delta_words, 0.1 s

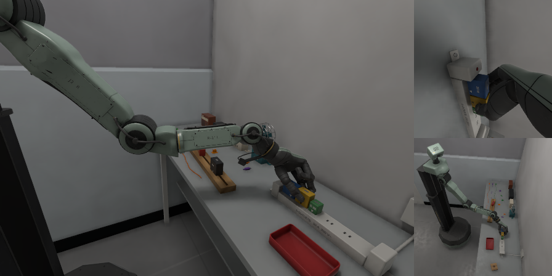R 322 385 520, 38 65 -66, 82 9 56, 24, tips 18 33 148, 31 77 149, 8 74 150, -13 52 68. Base. Camera 1287, 1 36 93, 100 -3 0

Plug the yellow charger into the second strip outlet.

R down 1 open 2t500500500i500501500m500502500r500500500 B500500500
